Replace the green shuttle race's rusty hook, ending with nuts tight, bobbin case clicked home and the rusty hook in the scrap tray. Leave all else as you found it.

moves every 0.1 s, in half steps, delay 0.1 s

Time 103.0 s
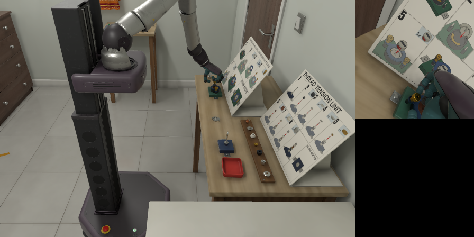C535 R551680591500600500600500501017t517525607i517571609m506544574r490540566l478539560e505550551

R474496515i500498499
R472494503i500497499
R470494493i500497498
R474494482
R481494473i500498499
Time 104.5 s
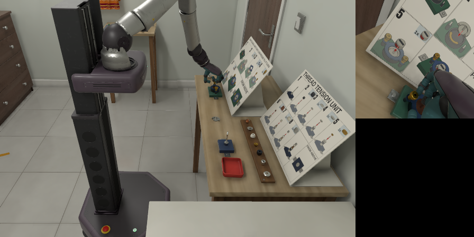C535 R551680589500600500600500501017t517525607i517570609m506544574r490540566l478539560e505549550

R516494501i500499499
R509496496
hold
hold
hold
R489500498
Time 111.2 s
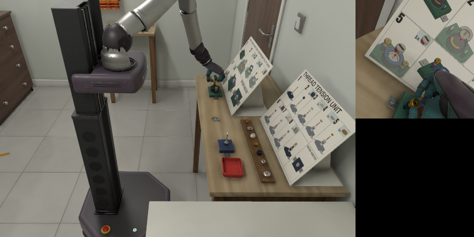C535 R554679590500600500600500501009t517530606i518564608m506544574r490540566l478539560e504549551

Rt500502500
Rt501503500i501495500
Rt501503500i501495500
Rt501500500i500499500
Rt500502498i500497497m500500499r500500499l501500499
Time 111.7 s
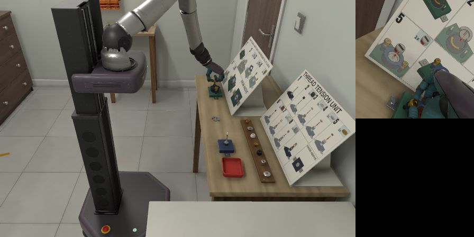C535 R554679590500600500600500501005t518532607i518559609m506544574r490540566l478539560e504549551

R498498498500490498500t500506497i501494496m500500497r500500497l501500497
R498498498500472498500t501509496i502492495
R498496498500454500500m500500497r500500497
R498496498500444500500t501509496i502490496m500500497r500500497l501500497
R498496498500440500500m500500497
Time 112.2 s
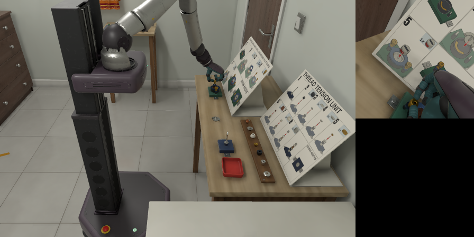C535 R554679590500600500598500517003t518533606i519559608m506544571r490540563l479539557e505548550

R498496498500438500500m500500497r500500497
R498498498500438500500i501491494m500500497r500500497l500500498
R498498498502438500500
R498498498502448500500m500500497r500501497l500500498
hold
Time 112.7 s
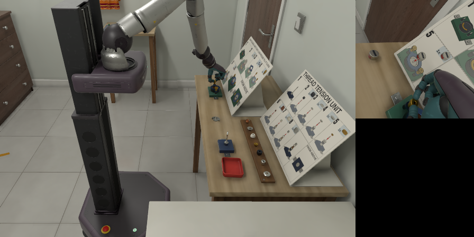C535 R554679590501600500580500560003t518533606i519559608m506544566r490540559l479539553e514549534

R500496498500484500500m500500497l500501498
R498498498
Rm500501498r499501499
hold
Rr500501499l500501499
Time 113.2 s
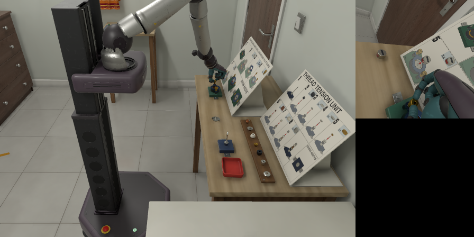C535 R554678590501600500576500565004t518533606i519559608m506545563r490541557l478540552e515550531

R498494498
R498490498
R498488498r500502499l500501500
R498486498
R500484498
R500484498
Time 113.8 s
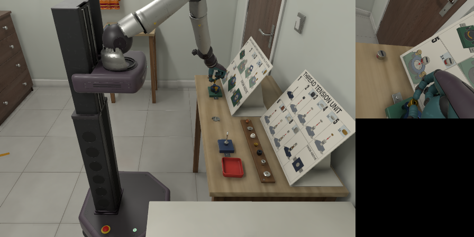C535 R554677590500600500576500565004t518533606i519559608m506545563r490543556l478542551e514548531

R500486498
R498492498
hold
hold
hold
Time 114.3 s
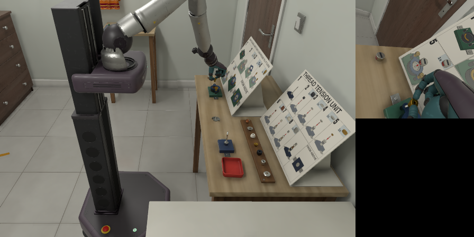C535 R554675590500600500576500565004t518533606i519559608m506545563r490543555l478542551e513547531

R499492504502504500500
R498488511502510502500
R496488521502518502500
R494488532502526502500
R494492542502534502500
R493494550505542503500e436498605
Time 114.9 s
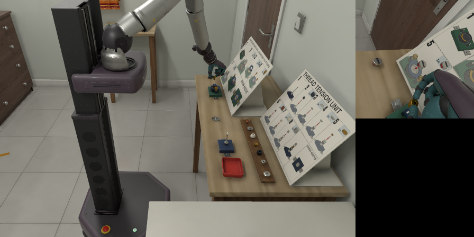C535 R554674595499600501584500555004t518533606i519559608m506545563r490543555l478542551e508545541

R492496556505546503500e419504621
R493496560505548503500e406514627
R491500563504548501500e420522606
R492506565506548501500e452532572
R491522559504546501500e486544545
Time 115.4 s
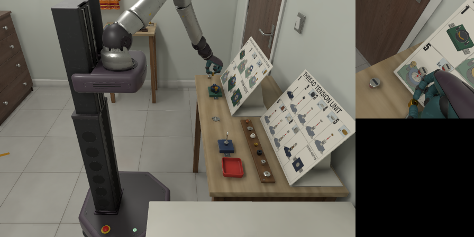C535 R553674608498600505597500525004t518533606i519559608m506545563r490543555l478542551e493547562

R489540549505544503500e505558536
R491554538503534504500e510564533
R491560526503524504500
R495554515
R497542507502506500500
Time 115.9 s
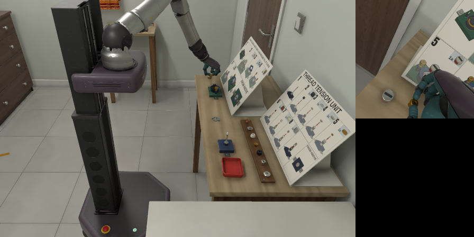C535 R551684616497600508600502503004t518533606i519559608m506545563r490543555l478542551e495559568

R498528500
R498520498t501507497i500492496
Rt500503499i500497499
R498506498t500499500i500501500
Rt500496501i501503500
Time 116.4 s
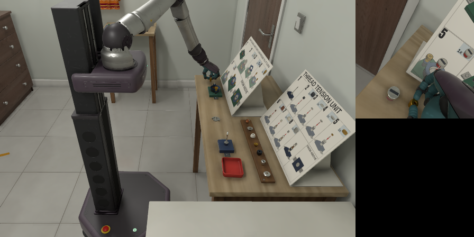C535 R551688616498600508600502502004t518533607i519559609m506545563r490543555l478542551e495562570

Rt500494501i501505499
Rt499491500i499511499m500499505r500499502l500499501
Rt499495499i498508499m500498507r500498506l501498505
Rt499498499i498505500m500499509r500498504l500498504
Ri499500500m500500506r500498507l501498506
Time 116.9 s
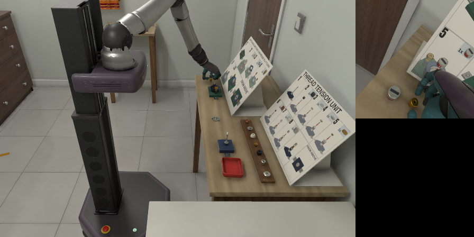C535 R551689616498600508600502502017t517524606i518569607m506543569r490541560l478540554e495563570

Rm500501504
Rm500500503r500499505l501500504
Rl500500502
Rm500500501
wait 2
R498486498
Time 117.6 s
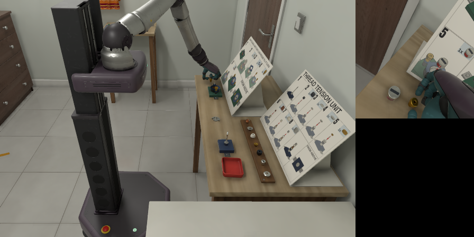C535 R551689616498600508600502502016t517525606i517568607m506544574r490540566l478539559e495563570

R499474496
R499458494
R499446486
R500436467498500500500
R502432443496500499500
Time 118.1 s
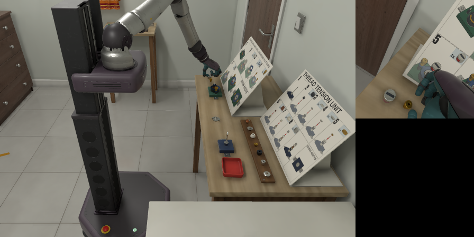C535 R552681614498600508600502502016t517525606i517568607m506544574r490540566l478539559e494556567

R502440412494500499500e484432468
R505454387494500499500
R506472369494500499500
R507488362493500497500
R506498367493502497500
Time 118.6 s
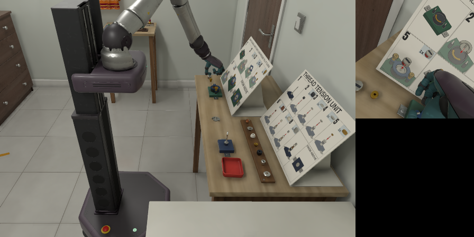C535 R553672596499600505600501502016t517525606i517568607m506544574r490540566l478539559e492545562

R504506379494502499500
R503512398494500499500
R501518420
R498522447
R499526472
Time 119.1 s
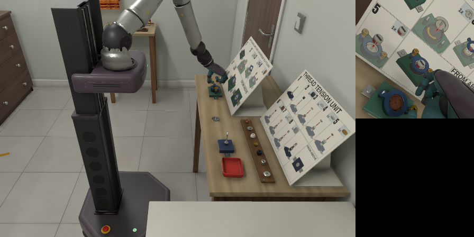C535 R554675573500600501600500502016t517525606i517568607m506544574r490540566l478539559e496542554

R497526486
R499522494
R498514498
R498506498
hold
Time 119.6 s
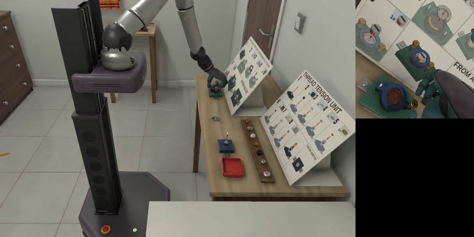C535 R554679572500600500600500502016t517525606i517568607m506544574r490540566l478539559e499544553

hold
hold
R487502498500502500500
R480506500
R475506509
R479504516500502500500
